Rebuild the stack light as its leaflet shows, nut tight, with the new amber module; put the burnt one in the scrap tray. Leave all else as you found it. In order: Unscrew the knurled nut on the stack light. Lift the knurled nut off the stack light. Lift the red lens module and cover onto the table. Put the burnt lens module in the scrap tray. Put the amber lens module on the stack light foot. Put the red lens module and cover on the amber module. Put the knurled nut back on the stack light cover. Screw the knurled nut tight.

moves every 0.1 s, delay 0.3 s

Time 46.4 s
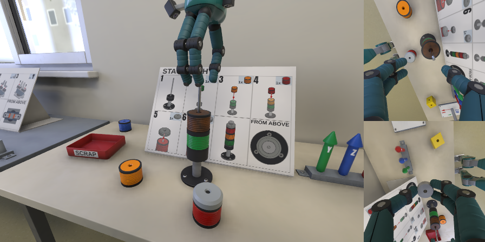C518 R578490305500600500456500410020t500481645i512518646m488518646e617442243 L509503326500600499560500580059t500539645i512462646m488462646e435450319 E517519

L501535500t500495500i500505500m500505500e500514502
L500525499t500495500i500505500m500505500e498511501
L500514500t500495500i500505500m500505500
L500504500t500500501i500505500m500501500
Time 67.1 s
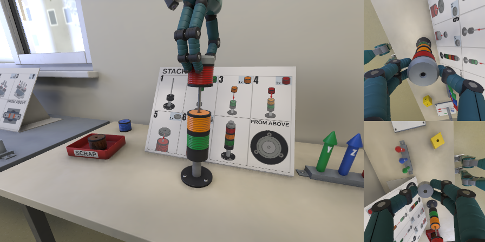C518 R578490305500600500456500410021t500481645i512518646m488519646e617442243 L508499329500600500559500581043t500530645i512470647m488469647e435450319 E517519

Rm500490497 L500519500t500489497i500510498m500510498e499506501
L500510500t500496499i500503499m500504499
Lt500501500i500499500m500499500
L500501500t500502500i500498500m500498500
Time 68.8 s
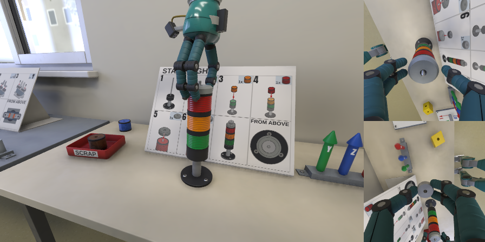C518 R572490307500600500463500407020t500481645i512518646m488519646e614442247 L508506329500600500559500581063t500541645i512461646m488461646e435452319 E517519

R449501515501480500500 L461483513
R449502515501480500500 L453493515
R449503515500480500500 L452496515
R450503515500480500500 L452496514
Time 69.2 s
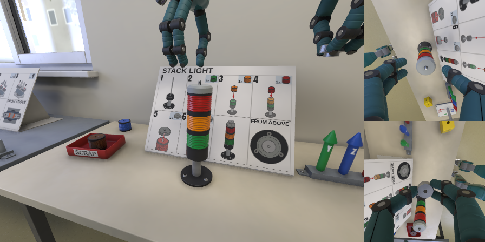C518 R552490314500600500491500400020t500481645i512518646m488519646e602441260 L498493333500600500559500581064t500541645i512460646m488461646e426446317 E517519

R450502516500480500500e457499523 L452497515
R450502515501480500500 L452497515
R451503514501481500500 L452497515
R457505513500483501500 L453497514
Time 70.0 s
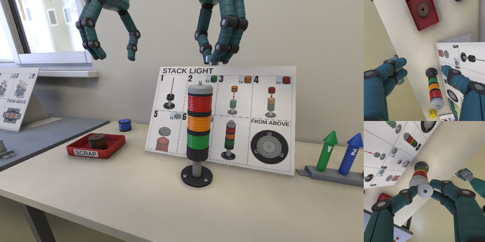C518 R511494327500600499546499411020t500481645i512518646m488519646e567445279 L456490346500600500559500581064t500541645i512460646m488461646e396446305 E517519

R500505500 L475498508
L487499504
hold
hold
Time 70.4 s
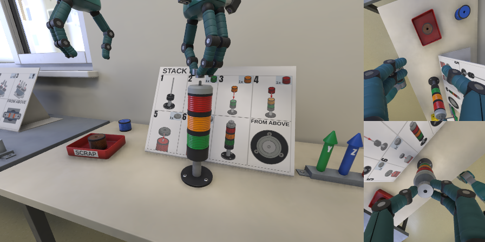C518 R508499328500600500549500413020t500481645i512518646m488519646e565448280 L440489351500600500559500581064t500541645i512460646m488461646e389446300 E517519

hold
hold
hold
R500501501
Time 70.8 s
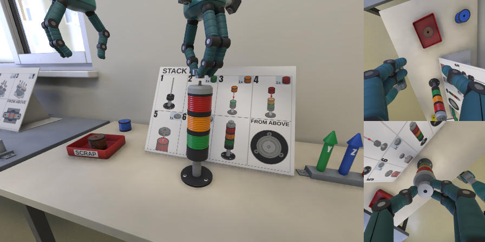C518 R508499328500600500548500413020t500481645i512518646m488519646e565448280 L439489352500600500559500581064t500541645i512460646m488461646e388446299 E517519

R500503501
R500505500
R500505500
R500505500
R500505500
R500505500
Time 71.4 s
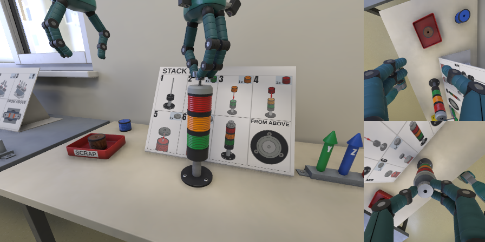C518 R508501328500600500548500413020t500481645i512518646m488519646e566449281 L439489352500600500559500581064t500541645i512460646m488461646e388446299 E517519

R500500500
hold
hold
hold
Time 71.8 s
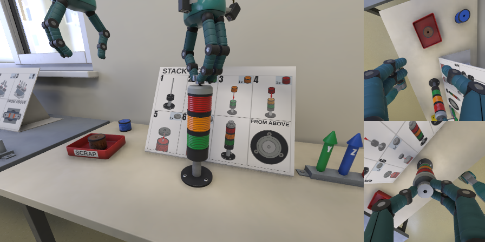C518 R509502328500600500548500413020t500481645i512518646m488518646e566449281 L439489352500600500559500581064t500541645i512460646m488461646e389446299 E517519

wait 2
R500500500500502500500
R500501500500513500500
R500501500500527500500
R500501500500543500500
R501501500500554501500e502496499
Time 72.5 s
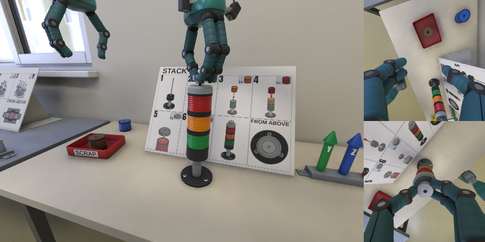C518 R509502328500600500541500409020t500481645i512518646m488518646e566449281 L439489352500600500559500581064t500541645i512460646m488461646e389446299 E517519

R501501500500558501500
R501501500500559500500e500494499
R500501500499559500500
R500500500500559500500e499494499
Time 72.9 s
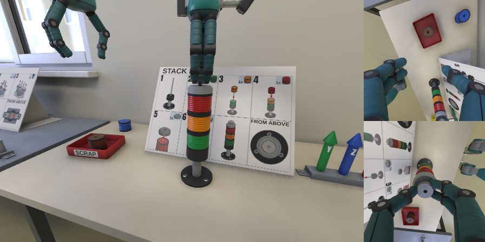C518 R509502328500600500468500405020t500481645i512518646m488518646e566448280 L439489352500600501559500581064t500541645i512460646m488461646e388446299 E517519

R500500500500560500500
R500500500500560500500e500493498
R500500500500559501500
R500500500500559501500e501493498
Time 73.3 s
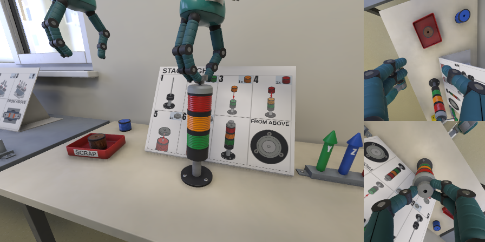C518 R509502328500600500406500465020t500481645i512518646m488518646e566446280 L439489352500600501559500581064t500541645i512460646m488461646e388446299 E517519

R500500500500560500500
R500500500500560500500e497492499
R500501500500559500500
R500500500499559500500e497492498
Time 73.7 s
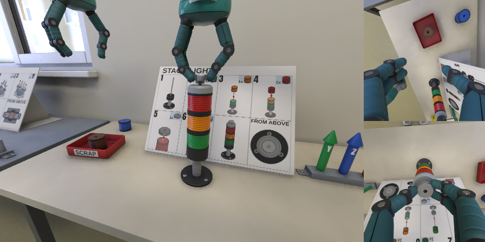C518 R509502327500600500414500552020t500481645i512518646m488518646e566443279 L439489352500600501559500581064t500541645i512460646m488461646e388446299 E517519

R500500500499560501500
R499500500500560500500e497490497
R499500500500559500500
R500500501500559500500
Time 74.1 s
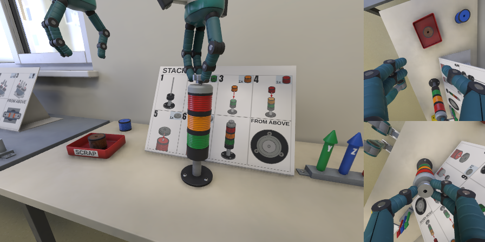C518 R509502327500600500487500599020t500481645i512518646m488518646e565439278 L439489352500600500559500581064t500541645i512460646m488461646e389446299 E517519

R500500501500559500500e496491498
R500500501500559500500
R500500501500559501500e495489496 Le500499500
R500500501500560501500
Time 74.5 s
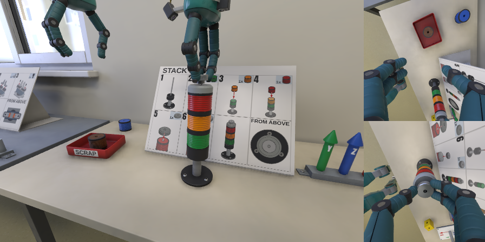C518 R508502327500600500569500572020t500481645i512518646m488518646e563436277 L439489352500600500559500581064t500541645i512460646m488461646e389446299 E517519

R500500501500559500500
R500500501500557500500e493489496
R500500501500545500500
R500500500500532500500e491490497
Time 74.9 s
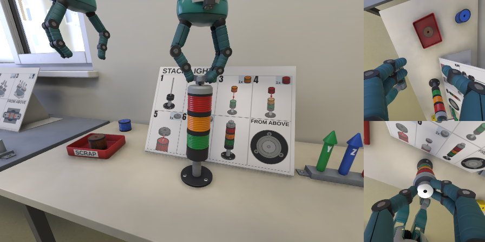C518 R508502328500600500600500492020t500481645i512518646m488519646e561432276 L439489352500600500559500581064t500541645i512460646m488461646e389445299 E517519

Rt500507498i500495499m500494498e488485494
R500499500500491500500t500501500i500499500m500499500
R499499500500469500500t500499500i500501500m500501500
R500500500500453500500t500498500i500502500m500503500e506507503
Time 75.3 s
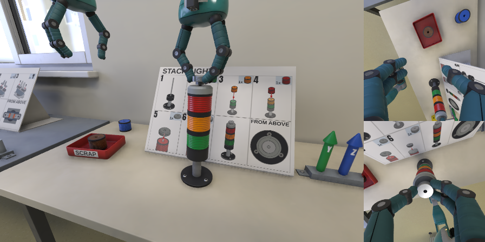C518 R508502328500600500584500445021t500481645i512518646m488519646e557426274 L439489352500600500559500581064t500541645i512460646m488461646e389445299 E517519

R500500499500444500500t500496500i500503500m500504500
R500500499500441500500t500495500i500505500m500505500
R500501499500441500500e508511504
R501500499500441500500
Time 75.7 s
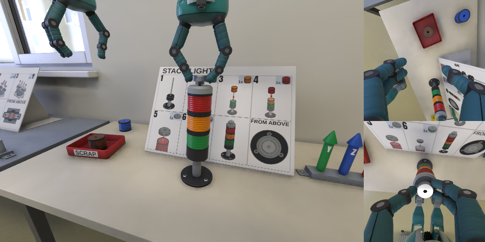C518 R508502328500600500600500506027t500477645i512521647m488522647e559429275 L439489352500600501559500581064t500541645i512460646m488461646e388445299 E517519

R501500499500441500500e505508503
R501501500500441500500
R500500500500441500500
R501500500500441500500e504509503
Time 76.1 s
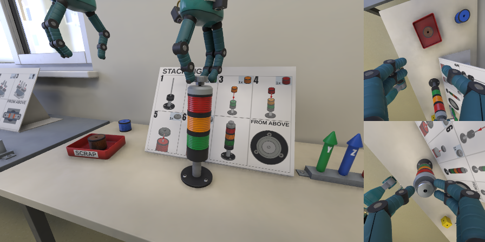C518 R509502327500600500558500581034t500474645i512525647m488525647e562433276 L439489352500600500559500581064t500541645i512460646m488461646e388446299 E517519

R501500500501440500500
R501500500501441500500
R501500501500441499500e501507502
R501501501500441499500
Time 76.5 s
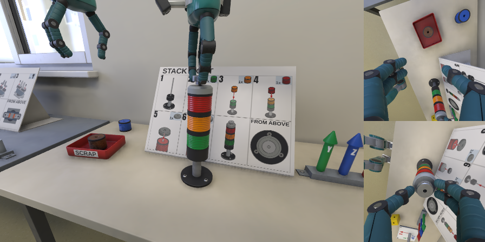C518 R509502327500600500472500596035t500474645i512525647m488526647e564438278 L439489352500600500559500581064t500541645i512460646m488461646e389445299 E517519

R499500500500441500500
R500500500500441500500e502508502
R500500501500441500500
R500500501500441500500e501506501
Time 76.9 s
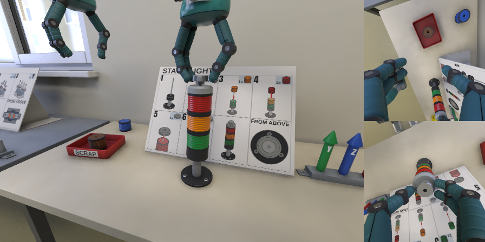C518 R509502327500600500408500539035t500474645i512525647m488526647e566442279 L439489352500600500559500581064t500541645i512460646m488461646e389445299 E517519

R500501501501441500500
R500500501501440499500e500505501
R500501500500440499500
R499500500500441500500e498504502
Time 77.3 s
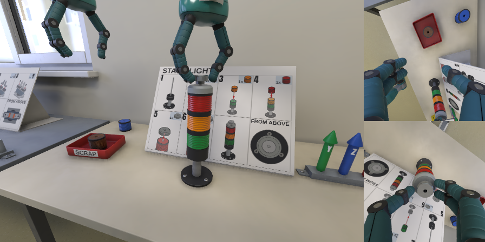C518 R509502328499600500412499453035t500474645i512525647m488526647e566445279 L439489352500600501559500581064t500541645i512460646m488461646e389445299 E517519

R499500500500441500500
R499499500501441500500
R499501500500446500500t500505500i500494500m500494500e499503501
R499500500500456500500
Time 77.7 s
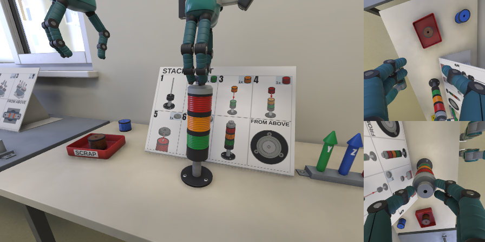C518 R509502328500600500483500402035t500474645i512525647m488526647e566447280 L439489352500600501559500581064t500541645i512460646m488461646e388445299 E517519

R499500500500471500500t500505500i500494500m500494500
R500500500500487500500t500505500i500494500m500494500
Rt500505500i500499500m500497500
Rt500504498i500496498m500496498
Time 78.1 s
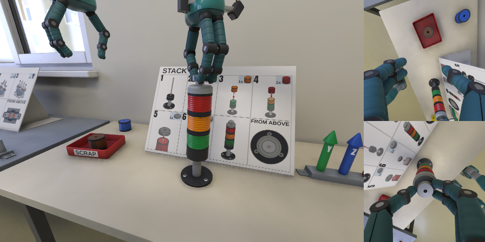C518 R508502328500600499546500411025t500478645i512521647m488520647e566448280 L439489352500600500559500581064t500541645i512460646m488461646e389445299 E517519

Rt500508497i500492497m500493497
R500500500500506500500t500512495i500488496m500489496
R501500500500519500500i500489496
R501500500500534500500t500513495
R501500500500548500500e500494499
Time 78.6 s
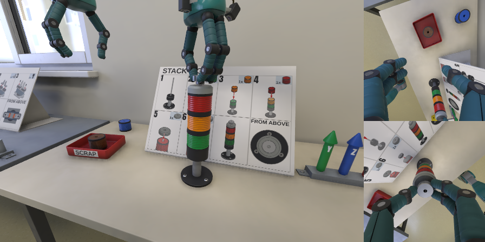C518 R508502328500600499548500412022t500480645i512519647m488519647e566448281 L439489352500600500559500581064t500541645i512460646m488461646e389445299 E517519

R501500500500556500500i500490497
R501500500500558500500
R501500500500559500500e500495499
R501500500499560500500
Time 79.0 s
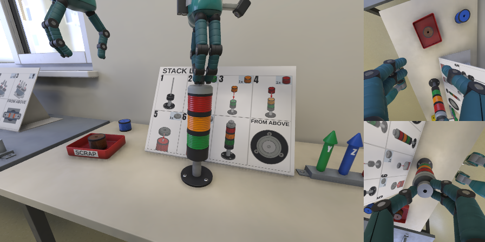C518 R509502328500600500492500400021t500480645i512518646m488518646e566447280 L439489352500600501559500581064t500541645i512460646m488461646e389445299 E517519

R501499500499559500500e499492498
R501499499500559500500
R500500499500560500500e500493498
R500500499500560500500
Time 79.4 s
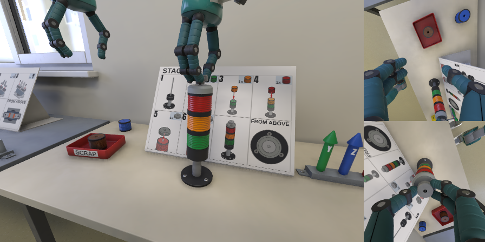C518 R509502328500600499417500444021t500480645i512518647m488518646e566444280 L439489352500600500559500581064t500541645i512460646m488461646e389445299 E517519

R500500499500559500500e498491498
R500500499500559500500
R500499499500559500500
R499499500500560501500e498490497
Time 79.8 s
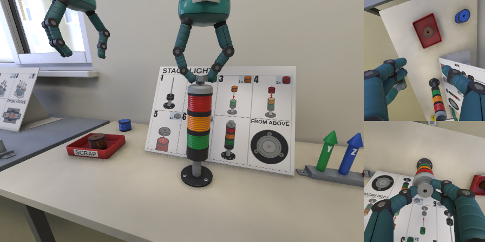C518 R509502328500600500404500529021t500480645i512518647m488518646e565441279 L439489352500600501559500581064t500541645i512460646m488461646e388445299 E517519

R499500500500559501500
R499499500500559500500
R499499500500559500500e496490498
R499500500500559500500
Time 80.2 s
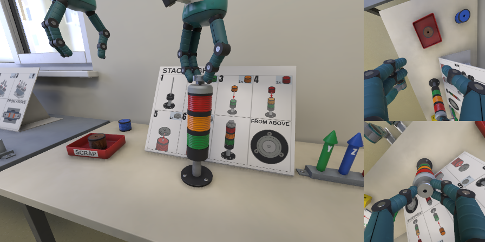C518 R509502327500600500463500593021t500480645i512518647m488518646e564438278 L439489352500600501559500581064t500541645i512460646m488461646e388445299 E517519

R499500500500560501500e494489496 Le500499500
R499499501500560501500
R499499501500559500500
R499499501500559500500e493489496
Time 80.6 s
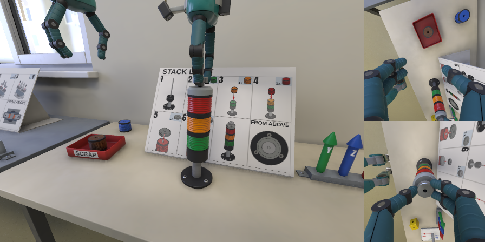C518 R508503327500600500549500587021t500480645i512518647m488518646e562434276 L439490352500600500559500581064t500541645i512460646m488461646e389446299 E517519

R500499501500559501500 Le500502501
R500500501500559501500
R500500501500554500500e490489496
R500499501500544500500
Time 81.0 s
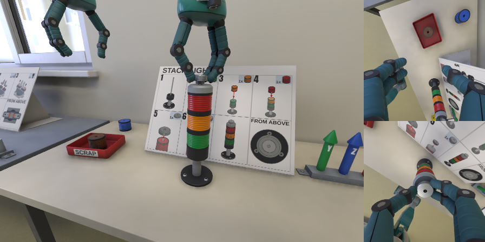C518 R508502327500600500599500516021t500480645i512518647m488518647e560429275 L439489352500600501559500581064t500541645i512460646m488461646e388445299 E517519

R500499501500524500500t500507498i500494498m500494498
R500499501500495500500t500501500i500499500m500499500
R500499501500469500500t500499500i500501500m500501500e504505502
R500500500500452500500t500497500i500502500m500502500
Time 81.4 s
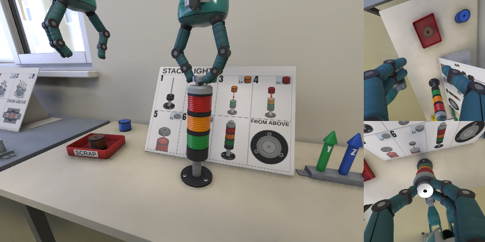C518 R508502328500600500585500447021t500480645i512518647m488518647e557426274 L439489352500600500559500581064t500541645i512460646m488461646e389446299 E517519

R500500499500443500500t500496500i500503500m500503500e508511505
R500501499500441500500t500495500i500506500m500505500
R500501499500441500500e506510504
R501501499500441499500
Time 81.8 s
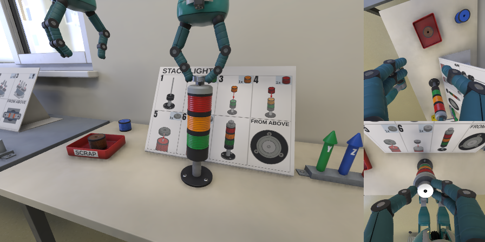C518 R508502328500600500600500495026t500478645i512521647m488521647e559429275 L439489352500600500559500581064t500541645i512460646m488461646e389446299 E517519

R501500499501441500500i500501500e506508503
R501501499500441500500i500500499
R501499500500441500500
R501500500500441500500e503508503
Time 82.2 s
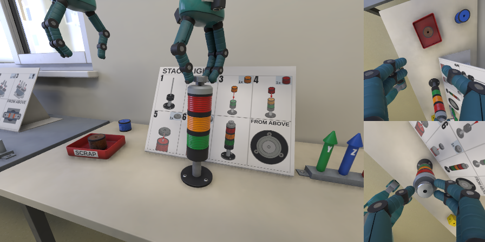C518 R508502327500600500566500575035t500474645i512526647m488525647e562434277 L439489352500600501559500581064t500541645i512460646m488461646e389446299 E517519

R501500500500441500500
R500500500500441500500
R500500501501441500500e503508502
R501500501501441499500
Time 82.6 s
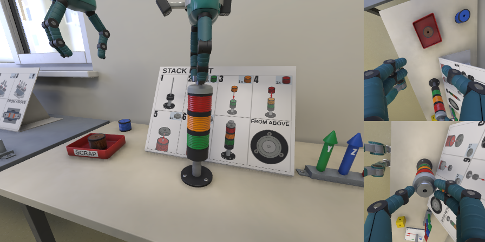C518 R509502327500600500483500599035t500474645i512526646m488525647e564438278 L439489352500600501559500581064t500541645i512460646m488461646e388446299 E517519

R501500501500441499500
R500502500500441500500e502507502
R500500501500441500500
R500499500500441500500
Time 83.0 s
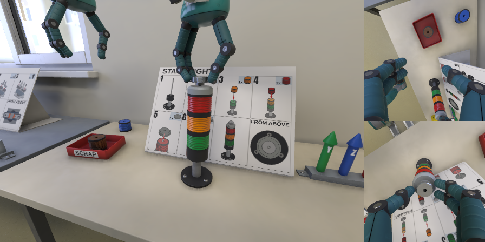C518 R509502328500600500413500549035t500474645i512526646m488525647e565442279 L439489352500600501559500581064t500541645i512460646m488461646e388446299 E517519

R499499500500441500500e500505501
R500501501500440500500
R500501501501441499500
R499501500501441500500e501505501
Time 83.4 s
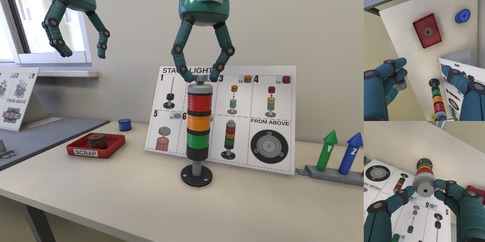C518 R509502328499600500407499463035t500474645i512526646m488525647e566444280 L439489352500600501559500581064t500541645i512460646m488461646e389445299 E517519

R499499500500441500500
R499500500500441500500
R499501500500446500500t500505500i500496500m500494499e499504501
R500500500501456500500
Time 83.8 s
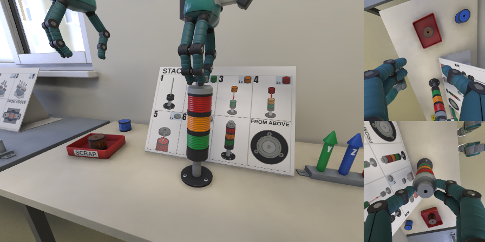C518 R509502328500600500471500404035t500474645i512526646m488525647e566447280 L439489352500600500559500581064t500541645i512460646m488461646e389446299 E517519

R500499500501470500500t500505500i500496500m500494500
R500500500500486500500t500505500i500496500m500495500
Rt500501500i500496500m500501500
Rt500499500i500496501
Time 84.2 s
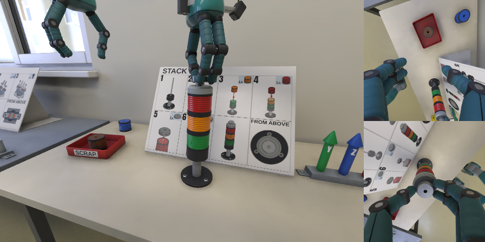C518 R509502328500600500543500410027t500478645i512523646m488521646e566449280 L439489352500600501559500581064t500541645i512460646m488461646e388446299 E517519

Ri500499501
R500500500500507500500t500506498i500498499m500495499
R500500500500519500500t500510497i500495497m500492498
R500500500500534500500t500507498i500497498m500494499e499496500
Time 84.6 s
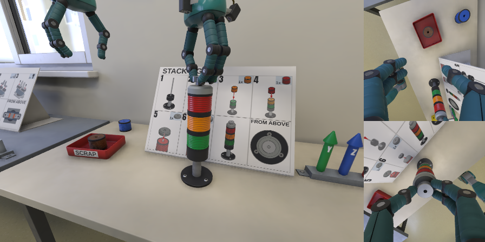C518 R509502328500600500549500413025t500478646i512519647m488521647e566449280 L439489352500600500559500581064t500541645i512460646m488461646e388446299 E517519

R500500500500548500500t500507498i500496499m500493499
R500500500500556500500t500508498i500495499m500492498e499494499
R500500500500559500500t500510497i500494498m500491497
R500500500500559500500t500511497i500493498m500490497e500493498
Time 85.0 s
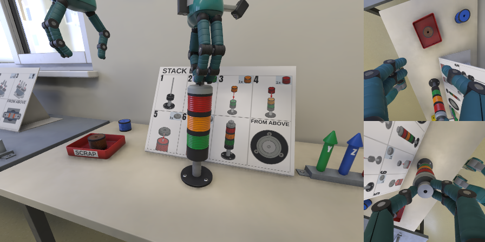C518 R509502328500600500503500400022t500480645i512519646m488520647e566448280 L439489352500600500559500581064t500541645i512460646m488461646e389446299 E517519

R500500500499559500500t500512495i500491497m500489496
R500500500500559500500
R500500500500559500500t500512495e500493498
R500500500500560501500
